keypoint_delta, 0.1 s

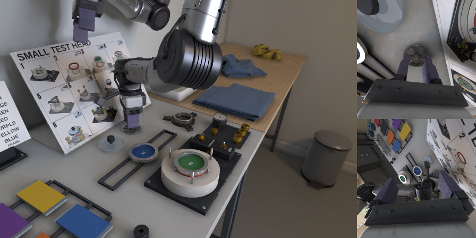R -253 149 731, 3 84 -54, -45 50 74, 94. L -132 429 744, 0 100 0, -40 0 92, 32. Base. Camera 464, 3 49 87, 100 -6 0

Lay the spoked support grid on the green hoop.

R500500500 L500511500500500500500500500 B500500500
